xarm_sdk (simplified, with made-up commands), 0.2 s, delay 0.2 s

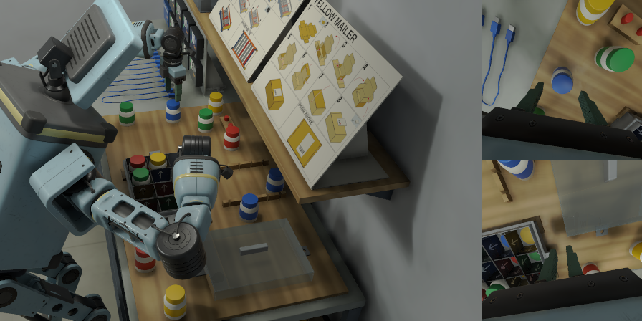R 335 -341 131, 0 0 -100, -35 -94 0, 18. L 607 205 128, 0 0 -100, -9 -100 0, 68. Base. Camera -316 -1271 1208, 51 59 -62, 79 -60 8
right.set_servo_cartesian([335.0, -340.7, 130.6, -179.8, 0.2, -20.2])
right.set_gripper_position(140)
left.set_servo_cartesian([607.0, 204.9, 128.2, 179.9, -0.2, -5.3])
left.set_gripper_position(527)
base.move(0.0, 0.0, 0.0)

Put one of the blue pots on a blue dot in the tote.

right.set_servo_cartesian([334.8, -340.7, 130.9, -179.8, 0.2, -20.2])
left.set_servo_cartesian([607.7, 207.3, 98.8, 179.9, -0.3, -5.3])
